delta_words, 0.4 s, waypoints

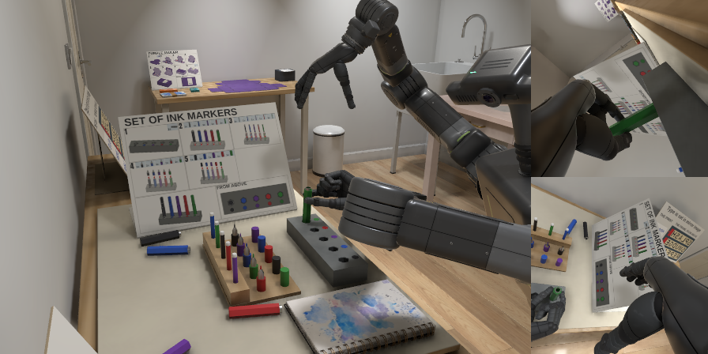R 136 221 1071, 0 100 0, -99 0 12, 96, tips 15 -12 123, 21 106 124, 4 106 125, -13 107 122, -28 104 102. L 95 424 997, -100 3 -2, 2 6 -100, 6, tips 15 -32 124, 16 -61 124, 7 -45 63, -10 -42 56, -22 -41 51. Base. Camera 536, -1 35 94, 100 2 0

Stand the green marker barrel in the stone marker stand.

R right 1 near 1 tipaway 0 L down 10 tipaway 0 close 6t501489497i501510497m500500500r500500500l501500500 B500500500
